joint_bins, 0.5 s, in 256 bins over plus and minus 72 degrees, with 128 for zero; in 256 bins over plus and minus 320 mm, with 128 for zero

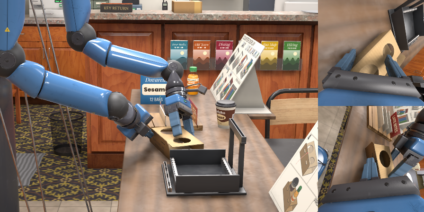R joints -29 -12 81 60 -38 39, 357 73 52, 29 77 -57, 63 29 72, 0. L joints 2 -1 78 38 -67 148, 467 101 42, 24 -55 -80, -37 -81 45, 86. Torso joints 845. Base. Camera 600 -1481 543, -13 96 -25, 99 14 1

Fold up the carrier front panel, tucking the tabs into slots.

128 129 127 127 128 129 0 128 128 128 128 128 128 232 128 128 128 128
